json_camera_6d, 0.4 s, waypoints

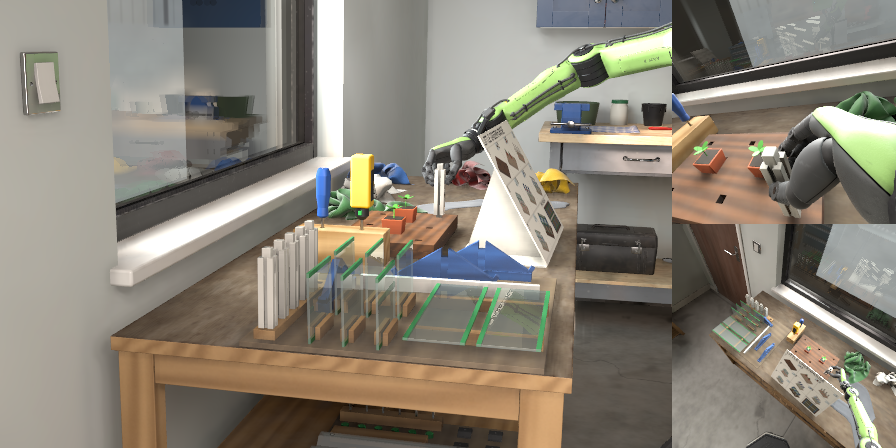R 251 -108 2241, -23 80 -55, -95 -6 30, 20, tips 15 28 124, 24 62 125, 6 64 126, -10 43 55. Base. Camera 451, 0 -98 -19
{"arm": {"position": [0.251, -0.108, 2.241], "rotation": [-0.210, -0.594, -0.776, -0.951, -0.061, 0.303], "gripper": 0.020, "thumb": [0.015, 0.028, 0.124], "index": [0.024, 0.062, 0.125], "middle": [0.006, 0.064, 0.126], "ring": [-0.010, 0.043, 0.055]}, "base": [0.000, 0.000, 0.000]}

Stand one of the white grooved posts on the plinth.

{"arm": {"position": [0.252, -0.101, 2.243], "rotation": [-0.209, -0.595, -0.776, -0.951, -0.061, 0.303], "gripper": 0.005, "thumb": [0.017, 0.037, 0.122], "index": [0.023, 0.057, 0.124], "middle": [0.006, 0.061, 0.124], "ring": [-0.010, 0.042, 0.056]}, "base": [0.000, 0.000, 0.000]}
